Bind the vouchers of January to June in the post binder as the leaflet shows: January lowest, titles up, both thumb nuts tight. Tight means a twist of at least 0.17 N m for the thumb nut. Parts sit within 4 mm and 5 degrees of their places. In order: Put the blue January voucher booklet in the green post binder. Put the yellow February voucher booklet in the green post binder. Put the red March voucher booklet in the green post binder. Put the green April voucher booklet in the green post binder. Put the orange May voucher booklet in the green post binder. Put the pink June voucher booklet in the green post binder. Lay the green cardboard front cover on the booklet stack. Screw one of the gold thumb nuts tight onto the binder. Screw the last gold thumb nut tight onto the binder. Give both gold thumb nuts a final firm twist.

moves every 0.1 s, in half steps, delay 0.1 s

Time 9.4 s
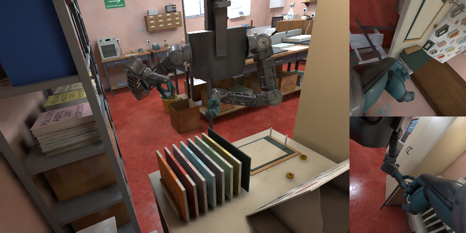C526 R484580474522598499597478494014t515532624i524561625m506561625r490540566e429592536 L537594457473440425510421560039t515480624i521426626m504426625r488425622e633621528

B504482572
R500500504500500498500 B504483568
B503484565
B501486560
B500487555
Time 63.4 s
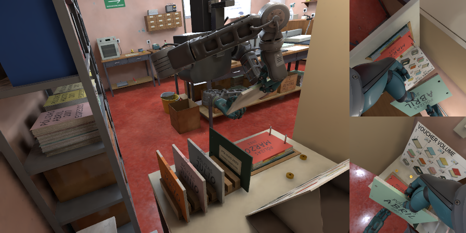C526 R571557413478576561540564434004t515538624i524557625m506557625r490542556e490530428 L563588443529441425467420550041t515481624i521426625m504425625r488425622e618604522

R504498502500502502500 L506484482e500498500
L504492490
hold
hold
L500500500498500500500
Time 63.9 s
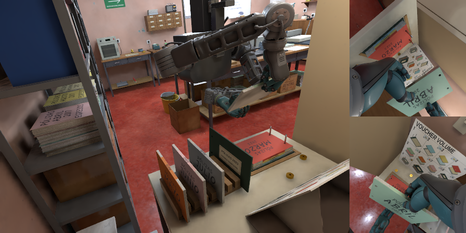C526 R572556414478576562537565434004t515538624i524557625m506557625r490542556e491529428 L564585440529441425467420550041t515481624i521426625m504425625r488425622e618604522

L500500500
hold
Lt500496500i500504500m500505500r500506500
L502502496498500500500
R500500500502502500500 L504502490496502498500t500496500i501504500r500506500
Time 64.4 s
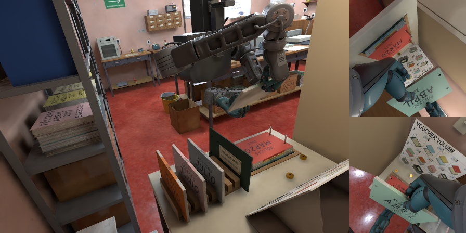C526 R572556414478576562538565434004t515538624i524557625m506557625r490542556e491529428 L564585440529440426467421551035t515479624i520428625m504429625r488429622e618604522

L508500482492502498500t500496500i501504500m500505500r500504500
L510498476490502498500t500496500i500504500
L512494472490500498500t500496500
L510488474494500498500t500496500
L506488482t501488497i500507498m500503499
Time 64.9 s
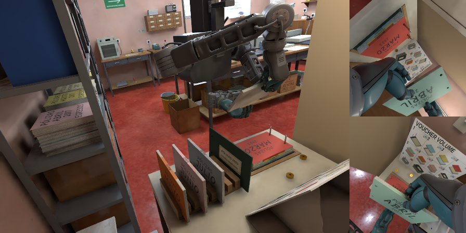C526 R572557414478575562537565434004t515538624i524557625m506557625r490542556e490530428 L566584434527434430466425557025t515473624i521433625m504434625r488433622e619602520

L504492490t500496499i500502500m500501500
L502496496t500502500i500499500m500499500
hold
Lt500504501
hold
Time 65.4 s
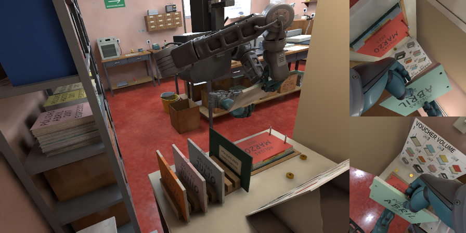C526 R572557414478575562537565434004t515538624i524557625m506557625r490542556e490530428 L567583433527434430466425557024t515472624i521434625m504433625r488433622e619601520

L500500498t500497500i500503500m500504500r500506500
L502500496t500496500
L504498494t500496500m500504500r500506500
L502498494t500497500i500503500m500504500r500506500
L500496496t500497500i500503500m500504500r500506500
Lt500497500i500503500m500504500r500506500
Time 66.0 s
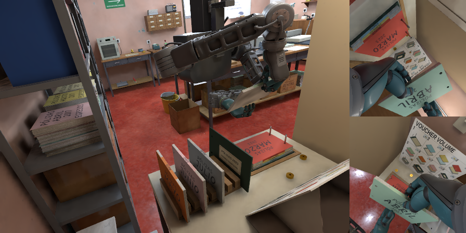C526 R572557414478575562537565434004t515538624i524557625m506557625r490542556e490530428 L567582432527434430466425557015t515468624i521437625m504439625r488441622e619601519

L500498502t500497500i500504500m500504500r500506500
Rt502528487r500501500 L500498502t500501500m500504500r500501499
Li500504500m500504500
Li500504500m500505500
Li500504500m500505500
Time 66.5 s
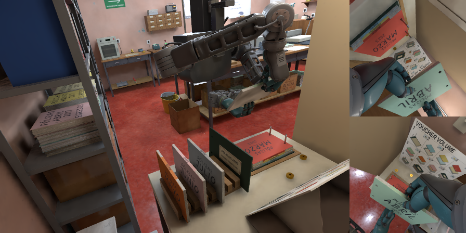C526 R572557414478575562537565434004t515538624i524557625m506557625r490543556e491530428 L567582432527434430466425557010t515468624i521443625m504445625r487444622e619601519

Li500504500m500499500
Li500504500
Lt500498500i500502500m500502499
Lt501485496i500507497m500507498r500501500
Rt502521491i497489496m500490495 Lt503471489i499514493m500511496r500503499
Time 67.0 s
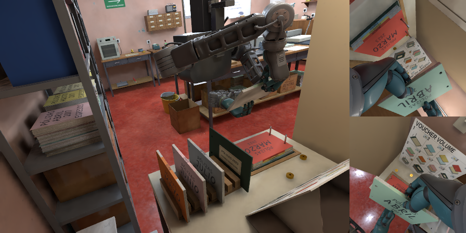C526 R572556414478575562537565434004t515538624i524557625m506557625r490543556e491530428 L567582432527434430466425557008t515469624i521446626m504446625r487445621e619601519

Rt500507498i499496499m500496499 Lt505463482i498519490m501512494r501504498
Rt500499500i500501500m500501500 Lr501504498
Rt500497500i501503500m499503500 Li498521489m502513493
Rt500497500i501504500m499504500 Lr500503499
Rm500503500 Lt503465483
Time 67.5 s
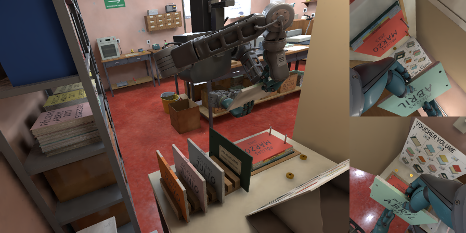C526 R572556414478575562537565434009t515535624i524560625m506559625r490543556e491530428 L567582432527434430466425557004t517465624i522446625m507447625r488446620e619601519

hold
hold
Ri499499499
R500498498
R500496496 Li499522489m496514493
R504488490 L500500500
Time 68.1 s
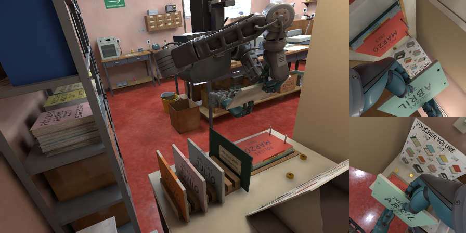C526 R572556413478575562537566434014t515533625i524563625m506561625r490543556e491529428 L567582432527434430466425557004t517465624i521446625m509447625r488448620e619601519

R504480482498498500500 L498504502
R494478474498492496500i500498500 L498510508
R476484466496486492500 L496516514504500502500
R444502460492474484500t500499500r500499501 L498522516512500506500
R416520454490462478500r500498505 L500526514520500510500
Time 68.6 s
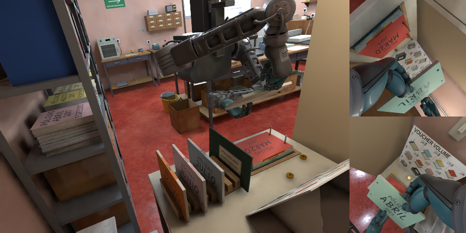C526 R567553406477579557548561437013t515533625i524561625m506561625r490543556e488529429 L567585434528437427467422554004t516466624i520447625m508448625r488449620e619603521

R394534452488454474500r500497507 L504526510528500514500
R386540454486450472500t500499500i500501501r500498507e386536522 L508524506532500516500t503464482i499520490m497514492r500501500
R382542454486448470500r500499505e388534532 L512524502534500516500e500504504
R382542452486448470500r500500503e398532538 L512524502536500516500m498513493e510486488
R380542450486448470500r500500502 L512524500536500516500m501510495r500502500e518474476
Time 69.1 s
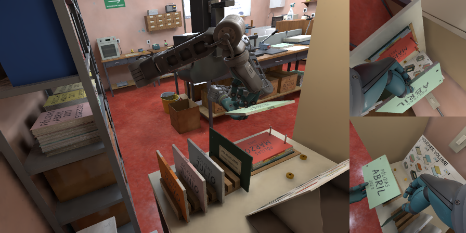C526 R537563393478591536584537460015t515532625i524562626m506561625r490540565e460539435 L569594436535466413479406529003t516466624i521447625m503449625r488449620e619604523

R380540452486448470500 L512524500534500518500e518470474
R380542452486446470500 L510524500534500518500e516472478
R380542452486446472500 L508524500534500516500m500511494r501503499e512476482
R380544450486448472500 L508528498528498512500e512482486
R380544452486448470500 L508530498520498508500e508492496
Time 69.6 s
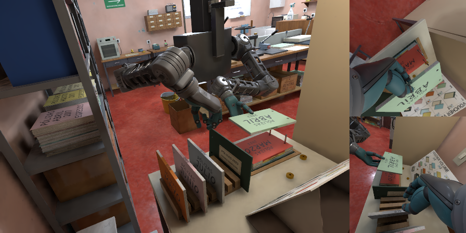C526 R503576378493599514600506506015t515532625i524562626m506561625r490540566e445544444 L572603436539500408494400497003t516467624i521447625m501449625r488451620e623598518

R382544452486448472500 L506532500510500504500t503463482m503508496
R390546456486452474500 L502532500504500502500
R414550464488462480500 L500528500
R440554474492472486500 L500518498m501510495r500502499
R470556486496484494500
